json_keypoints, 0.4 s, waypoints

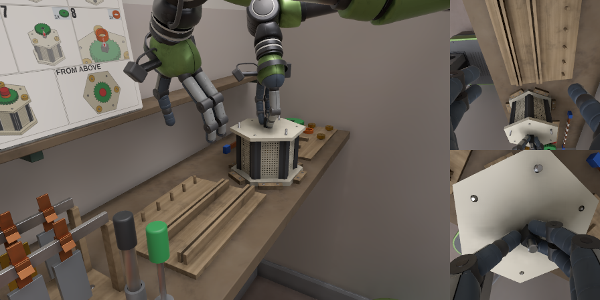R 476 127 140, 7 -10 -99, 71 -69 12, 9, tips 0 -12 144, 12 12 146, -12 14 146. L 475 403 202, -3 -21 -98, 99 -14 0, 99, tips 0 59 146, 12 -58 147, -12 -57 147. Base. Camera 134 777 351, 55 -75 -36, -81 -58 -3
{"right": {"points": [467.9, 138.0, 258.7, 466.0, 136.4, 137.9, 486.4, 116.6, 141.2], "thumb": [0.0, -12.5, 144.4], "index": [11.5, 12.2, 146.0], "middle": [-11.5, 14.3, 146.4]}, "left": {"points": [478.8, 427.6, 319.0, 534.0, 394.0, 201.6, 416.1, 411.0, 201.8], "thumb": [0.0, 58.7, 145.7], "index": [11.5, -57.6, 146.6], "middle": [-11.5, -57.5, 146.9]}, "base": [0.0, 0.0, 0.000]}

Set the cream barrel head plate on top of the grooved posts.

{"right": {"points": [468.1, 138.1, 258.7, 462.4, 139.8, 137.4, 490.0, 113.2, 141.8], "thumb": [0.0, -18.2, 144.7], "index": [11.5, 17.7, 146.4], "middle": [-11.5, 19.8, 146.5]}, "left": {"points": [479.3, 427.3, 319.6, 534.7, 393.7, 202.2, 416.3, 410.8, 202.3], "thumb": [0.0, 58.9, 145.7], "index": [11.5, -58.0, 146.5], "middle": [-11.5, -57.7, 146.8]}, "base": [0.1, -0.4, 0.000]}
